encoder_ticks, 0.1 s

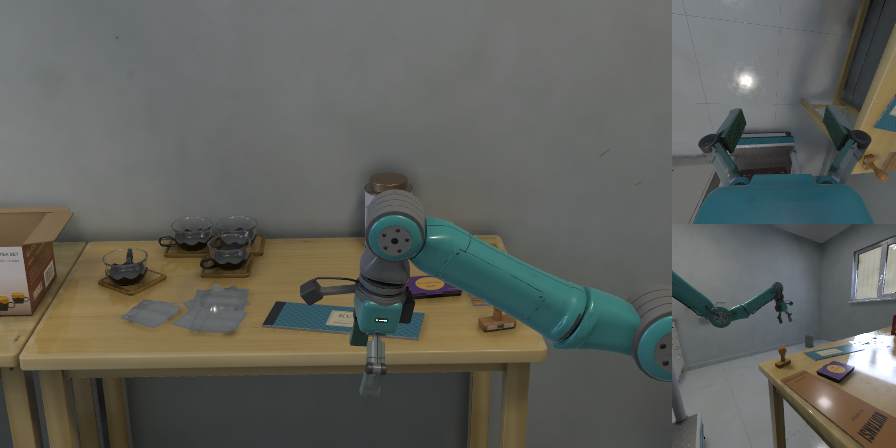R joints 0 39 81 -8 -109 169, 1017 -29 872, 18 -14 -97, 11 -98 16, 96. Camera 1046 1133 1554, 0 -93 -37, -100 0 -2
2045,2489,2973,1953,803,3976,96

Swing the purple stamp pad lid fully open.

2045,2489,2972,1953,803,3976,96
